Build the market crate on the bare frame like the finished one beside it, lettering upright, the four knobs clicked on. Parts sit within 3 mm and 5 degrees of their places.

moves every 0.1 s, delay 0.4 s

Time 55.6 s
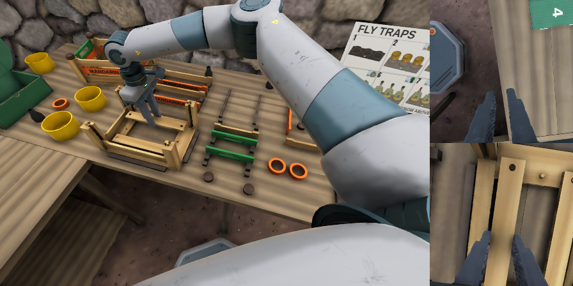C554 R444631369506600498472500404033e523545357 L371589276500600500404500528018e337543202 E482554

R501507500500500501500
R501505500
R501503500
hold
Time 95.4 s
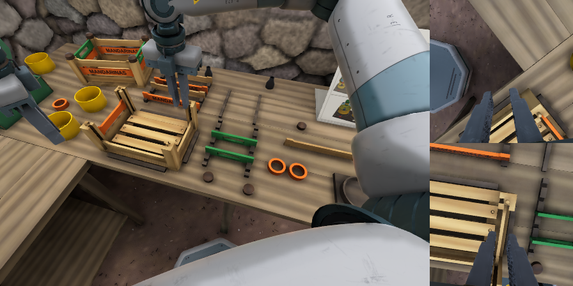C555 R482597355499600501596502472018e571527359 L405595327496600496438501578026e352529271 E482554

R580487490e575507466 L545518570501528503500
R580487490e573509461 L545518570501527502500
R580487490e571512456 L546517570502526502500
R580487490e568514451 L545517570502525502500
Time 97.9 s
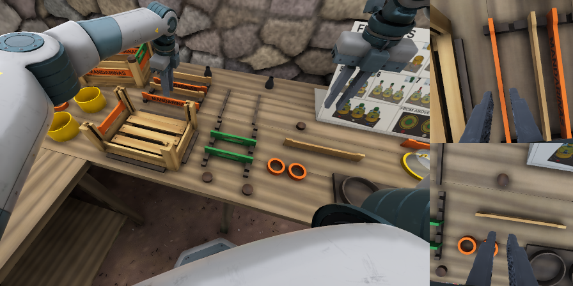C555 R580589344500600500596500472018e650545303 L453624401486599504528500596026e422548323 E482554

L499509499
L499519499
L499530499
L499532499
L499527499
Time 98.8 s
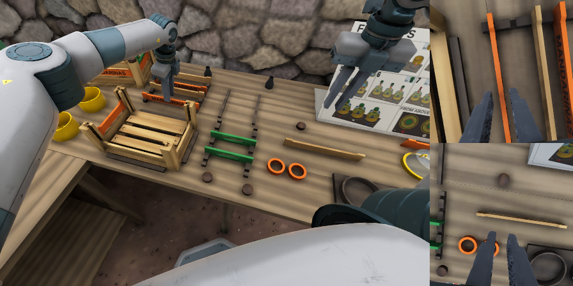C555 R579590344500600500596500472018e650545304 L452634401486599504528500596026e423555323 E482554

L499499499500500499474
hold
hold
hold
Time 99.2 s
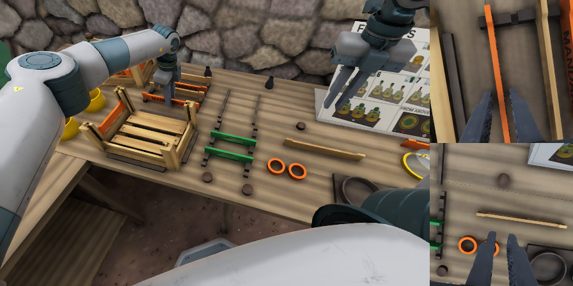C555 R579589344500600500596500472018e650545304 L452638401486599504528500596026e423556323 E482554

hold
hold
L499491498
L499481498
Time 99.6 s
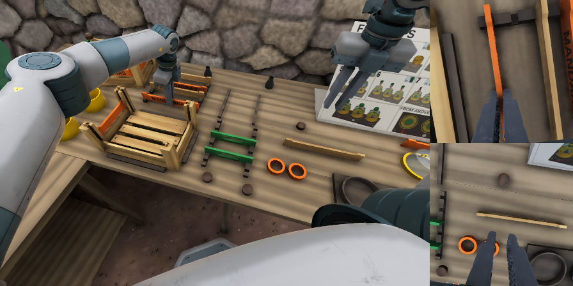C555 R579590344500600500596500472018e650545304 L452638401486599504528500596007e423556323 E482554

L499466498500500500500
L499453497499500501500
L499438496498500501500
L498429492497500501500
L494430479496500501500
L489438462496500501500
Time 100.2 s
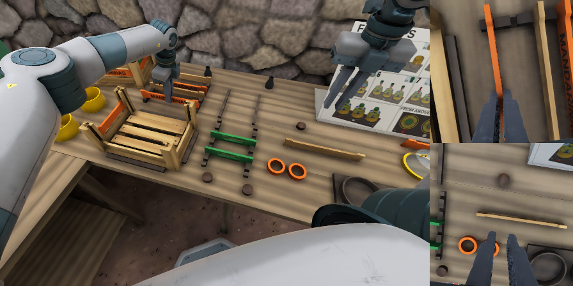C555 R579590344500600500596500472018e650545304 L452631401487599504528500596007e422551323 E482554

L483455444496500502500
L479470431495500502500
L476483423494500502500
L476488421494500501500
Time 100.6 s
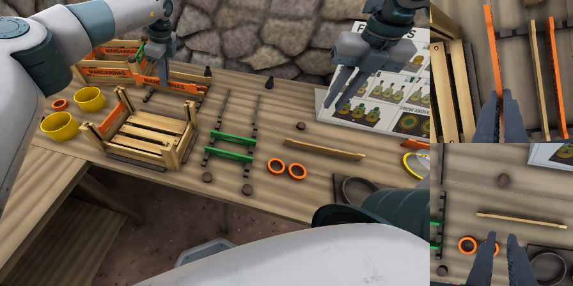C555 R579590344500600500596500472018e650545304 L451609397485599501528503596007e417538321 E482554

L477490420494499501500
L477490420494499501500e453487471
L477492421494499501500e456490470
L478497425494500501500e460494471
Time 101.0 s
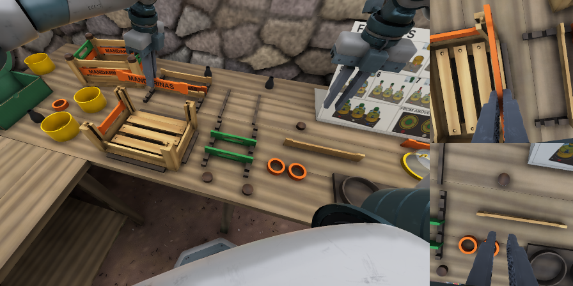C555 R579589344500600500596500472018e650545304 L446599379483599498528507596007e402531315 E482554

L482508438495500501500
L486518453
L492522471
L497520485
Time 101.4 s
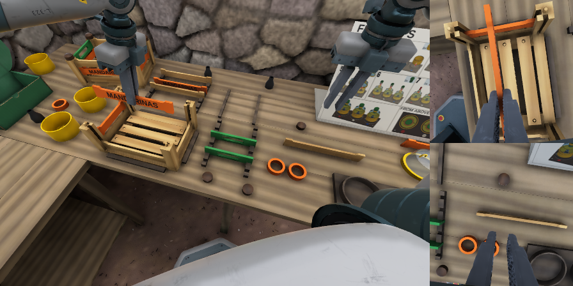C554 R579589344500600500596500472018e651545304 L437595350481598492527513595007e380526302 E482554

L499512495499500500500
hold
hold
L499500498
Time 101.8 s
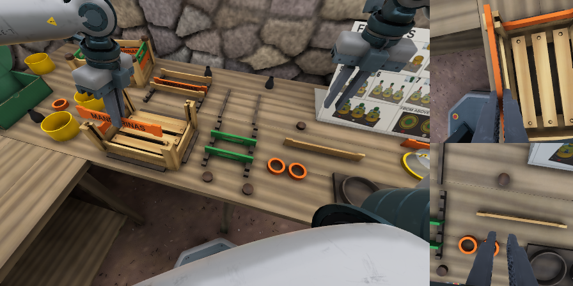C554 R579589344500600500596500472018e651545304 L433600335480597489527517595007e374529298 E482554

hold
hold
hold
hold
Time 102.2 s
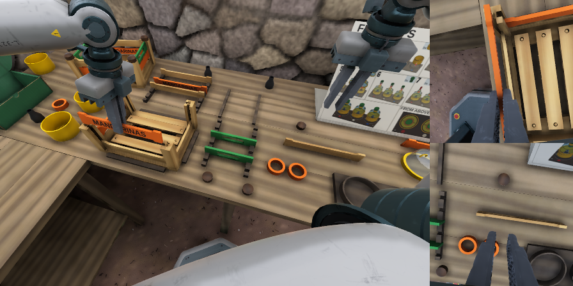C554 R579589344500600500596500472018e651545304 L433603335480597488527517595007e374530298 E482554

L500500499
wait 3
L500505499
L500510500
L500511499
L500507499
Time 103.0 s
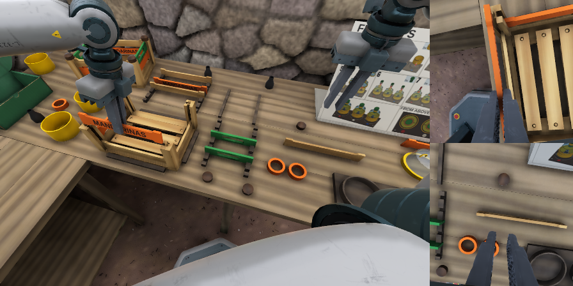C554 R579589344500600500596500472018e651545304 L433603335480597488527517595007e374530298 E482554

L501504499500500499500
hold
L500502500502500499500
L500501500504500498500
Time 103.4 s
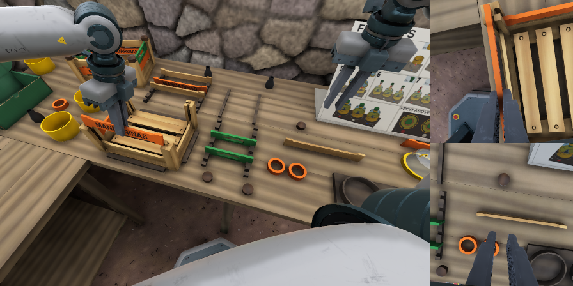C555 R579589344500600500596500472018e651545304 L433606335480597488527518595007e374532299 E482554

L499502500508500497500
L499503498510500497500
L498506498511500497500
L499508497510500497500
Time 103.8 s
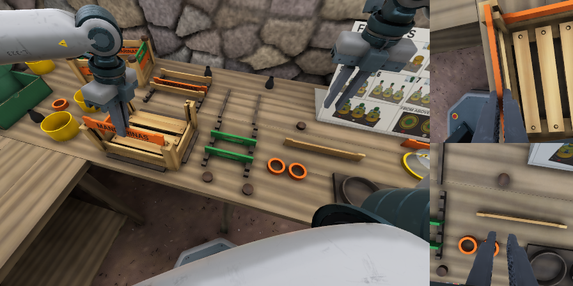C555 R579589344500600500596500472018e650545304 L433607335482598489528516595007e373533298 E482554

L499506498
hold
L499500498501500499500
hold
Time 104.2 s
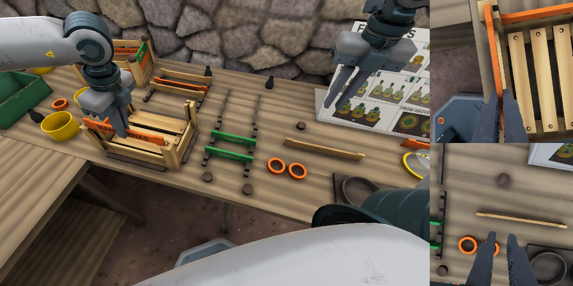C554 R579589344500600500596500472018e651545304 L433609335485599501528503596007e369534295 E482554

hold
hold
hold
hold
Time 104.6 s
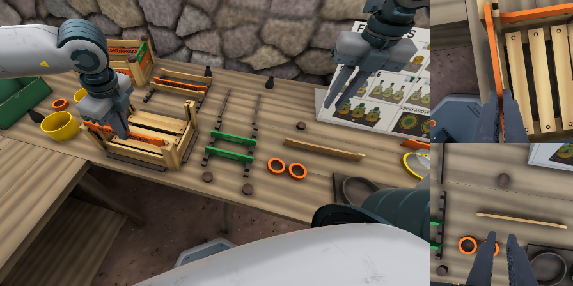C554 R579589344500600500596500472018e651545304 L433610335486599504528500596007e367535293 E482554

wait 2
L499510498
L499522498
L499534498e502519505
L499539498
L500533498
L500524498500500500511
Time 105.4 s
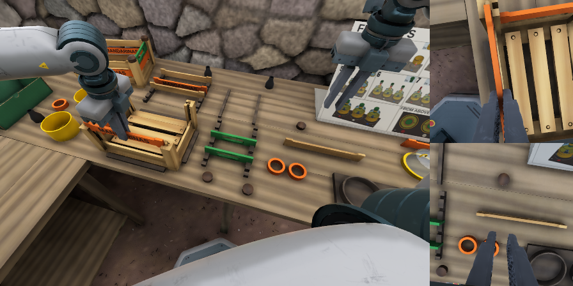C554 R579589344500600500596500472018e650545304 L433613335487599504528500596007e367536293 E482554

L500513498
hold
hold
hold
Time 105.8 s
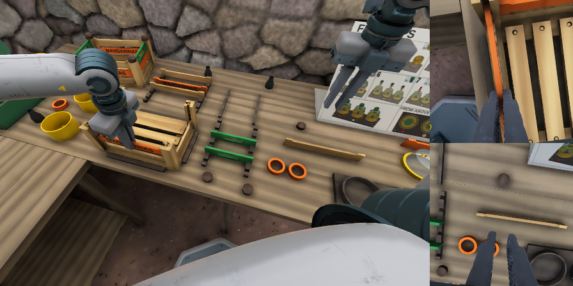C555 R579589344500600500596500472018e651545304 L433624335486599504528500596008e367543295 E482554

hold
hold
hold
L500499500
hold
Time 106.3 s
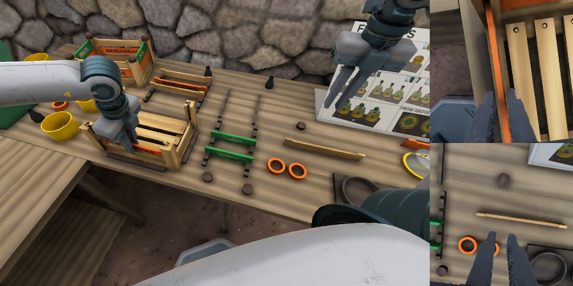C554 R579589344500600500596500472018e651545304 L433626335486599504528500596018e367544295 E482554

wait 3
R505491498500503500508 L499490499
R514485498500506500500 L498479498
R535487497500512500500 L493461493
R556496496500518500500 L486450485500500499500
R571508495500523500500 L472448473500500498500e471470463
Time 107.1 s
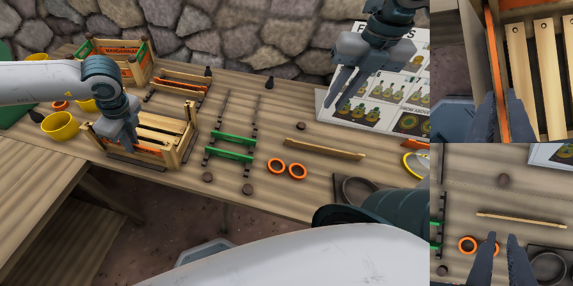C554 R580589344500600500596500472018e651545304 L433626335486599504528500596018e368544295 E482554

R577516495500527500500e519529444 L460456461
R578520495500530499500 L451465453499500497500
R578522496500532499500e512517448 L446472449498500497500
R578522496500534499500e510502448 L445475448498500496500
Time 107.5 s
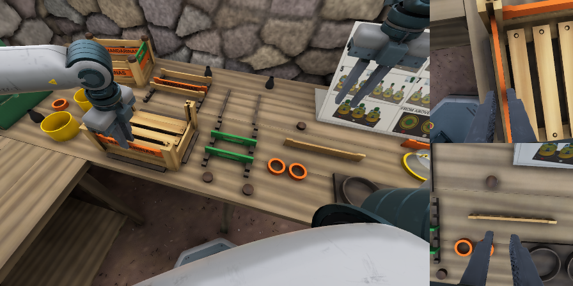C555 R592587344499600500591500458026e656550292 L431613332487599504528500596018e363535289 E482554

R580522496500535498500e508494451 L445476448498500497500
R581522495501536498500e506487456 L446477447498500497500
R581522496501536498500 L446476447498500497500
R581522496501536498500 L446477447498500496500
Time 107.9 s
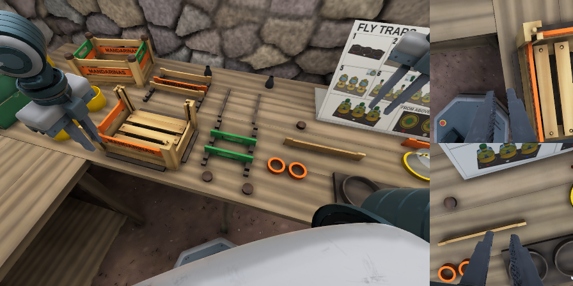C554 R618593343498600499571501430026e661556273 L415600318491599504528499596018e348531266 E482554

R580522497501535499500 L445477448
R580522497501534499500e500500490 L445478449498500497500e490514419
R579523497500532499500e500501498 L447481450
R578525497500530498500e500502505 L454490456498499498500
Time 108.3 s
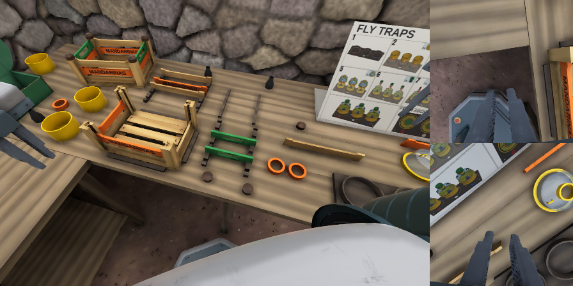C554 R645601342499600500537500407026e662553260 L397593301495600502528499596018e337533238 E482554

R573528497500527498500e499503508 L462501463
R560532498500523498500 L474509476499500499500
R545534499501518498500 L485512487
R526531499500511498500 L494509494
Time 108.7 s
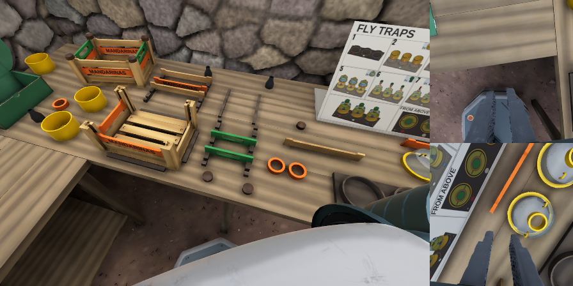C554 R672609341498600500498500400026e662553258 L379586284499600501528499596018e335539211 E482554

R513523500501506498500
R503513500
L499500498
hold
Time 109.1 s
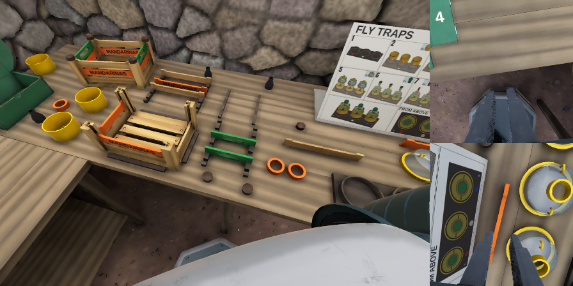C554 R692621340499600500473499404026e662555262 L370589277500600500528500596018e336544202 E482554

R500499499500500500500
hold
hold
hold
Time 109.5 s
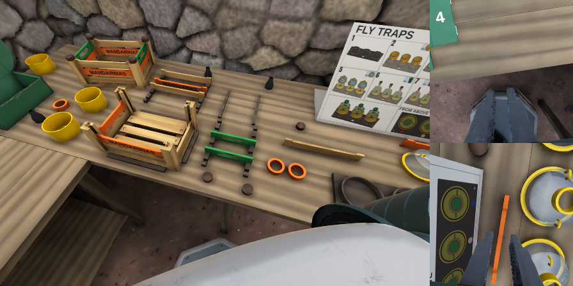C554 R694625341500600500469500405026e662555261 L370590276500600500528500596018e336544202 E482554

hold
R499509499
R499520500500501500500
R499530500e499506502
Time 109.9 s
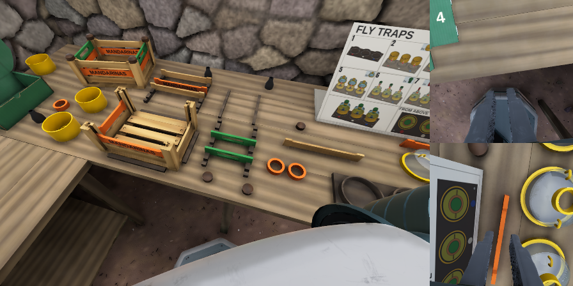C554 R694626341500600500469500405026e662555262 L370590276500600500528500596018e336544202 E482554

R499532500
R499527499
R500519499
hold
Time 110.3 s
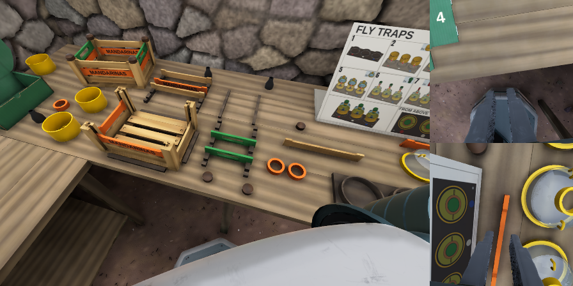C554 R694631341500600500469500405026e662555262 L370590276500600500528500596018e336544202 E482554

hold
hold
R499499499500500500474
hold
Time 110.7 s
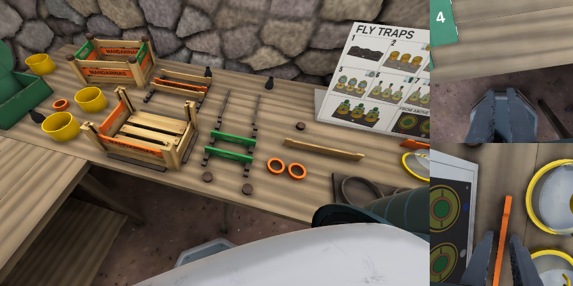C554 R693639341500600500469500405026e662556263 L370590276500600500528500596018e336544202 E482554

hold
hold
hold
hold
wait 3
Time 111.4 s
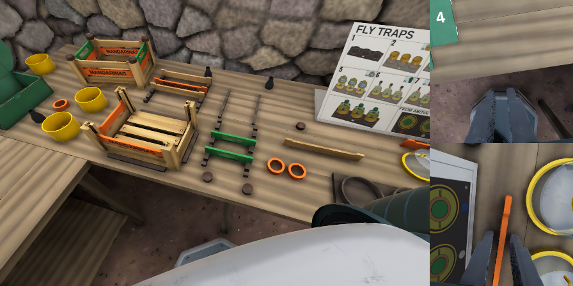C554 R693639341500600500469500405007e662556263 L370590276500600500528500596018e336544202 E482554

hold
R500491499
R500482499
R500473498
R499467498
R499458499e500497496
R495450500500501500500e500496496
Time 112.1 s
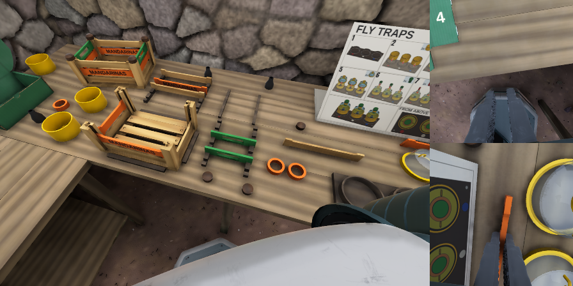C554 R693637341500600500469500405007e662556263 L370590276500600500528500596018e335544202 E482554

R477449500501504500500e501498493
R456454500501507500500e501497488
R436466500501510499500e500501484
R425478499501512499500e500502487
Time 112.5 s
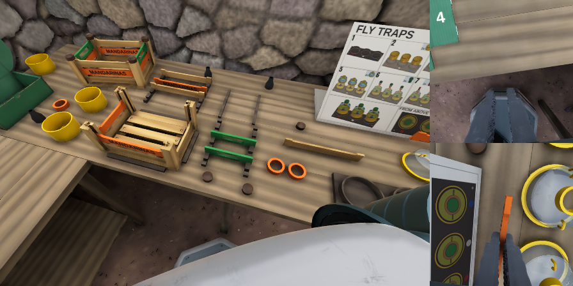C554 R693624341500600500468500405007e662554262 L370589276500600500528500596018e336544202 E482554

R420487500501513500500e500502495
R418492500501514501500
R418493500501514501500
R417493500501515501500e500498513
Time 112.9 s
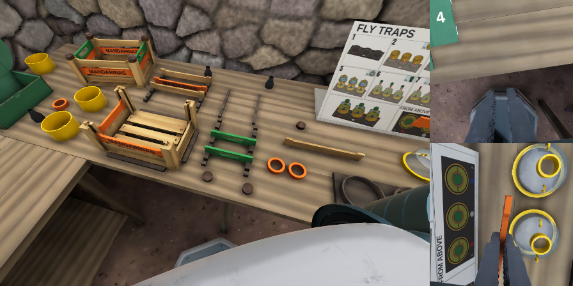C554 R676611341502600502459502409007e662554257 L370589276500600500528500596018e336544202 E482554

R417493500501516500500e499499522
R417493501501516500500e499500529
R417492501501517500500e497497539
R417493500501517500500e495495547
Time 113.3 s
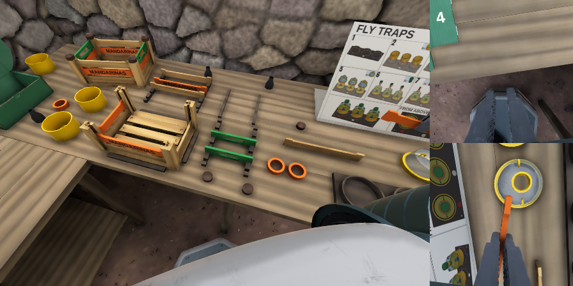C554 R649608342503600503445504417007e662553257 L370589276500600500528500596018e336544202 E482554

R417493500501518500500e492494555
R417494500501518500500
R417494500500518500500
R418493500500518499500
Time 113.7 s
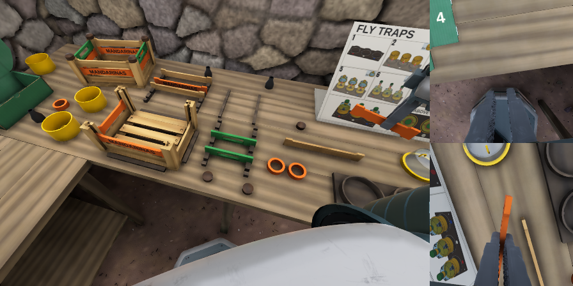C554 R621606343505600504430506429007e662553269 L370589276500600500528500596018e336544202 E482554

R418493500500519499500
R418493500501519499500e458489586
R418493499501519499500e448487587
R419492499500518499500e440483584
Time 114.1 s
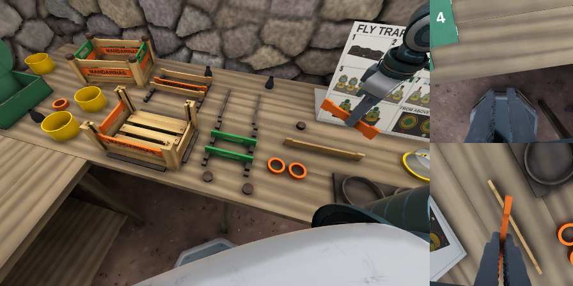C554 R594603343508600504417508446007e657550292 L370589276500600500528500596018e336544202 E482554

R419492499500518499500e433484580
R419492500500518499500
R419492499500518498500
R420493499500518498500
